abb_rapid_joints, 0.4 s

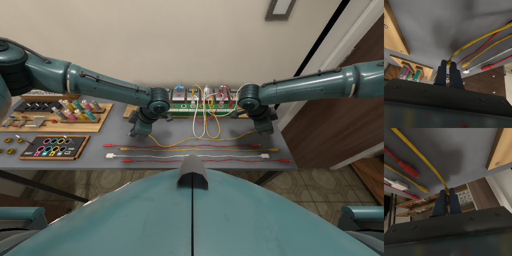R joints 99 37 -124 106 74 -97 -13, 429 -303 50, 1 -63 -77, 99 -10 9, 8. L joints 97 26 -122 103 81 -99 -4, 419 230 43, 1 63 -77, -99 -10 -9, 9. Torso joints 372. Base. Head 0 52. Camera 104 0 473, 62 0 -79, 0 -100 0
T_ROB_R: MoveAbsJ [99.1,37.2,-124.0,105.9,74.4,-97.3,-12.6], vmax, fine, tool0;
T_ROB_R: g_MoveTo 8.5;
T_ROB_L: MoveAbsJ [97.0,25.6,-121.9,103.4,80.5,-98.7,-4.3], vmax, fine, tool0;
T_ROB_L: g_MoveTo 8.5;
Set_torso [372.5];
Set_base [0.0,0.0,0.0];
Set_head [0.1,51.9];

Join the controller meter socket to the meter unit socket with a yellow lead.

T_ROB_R: MoveAbsJ [103.5,43.1,-114.7,102.8,78.5,-91.6,-2.4], vmax, fine, tool0;
T_ROB_R: g_MoveTo 0.0;
T_ROB_L: MoveAbsJ [101.0,27.6,-113.1,107.0,84.1,-93.4,15.3], vmax, fine, tool0;
T_ROB_L: g_MoveTo 0.0;
Set_torso [373.5];
Set_base [-0.1,0.1,0.0];
